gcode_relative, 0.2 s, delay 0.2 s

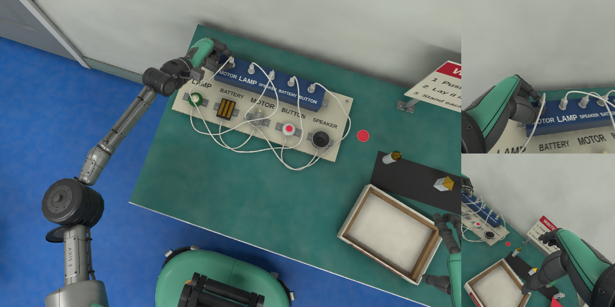R 436 -313 295, 34 6 -94, 92 16 34, 96, tips 15 -12 123, 21 106 124, 4 106 125, -13 107 122, -28 104 102. L 764 194 70, 23 -64 -73, -97 -17 -16, 0, tips 17 -38 123, 16 -59 125, 7 -45 63, -10 -43 56, -22 -42 51. Base. Camera 366 48 994, 17 7 -98, 31 -95 -1

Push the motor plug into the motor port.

T2 G91 G1 X0.1 Y0.2 Z-3.3 A-0.1 B-0.3 C0.1 S0.0
T2 M100 (index) 0.6 0.9 -0.9
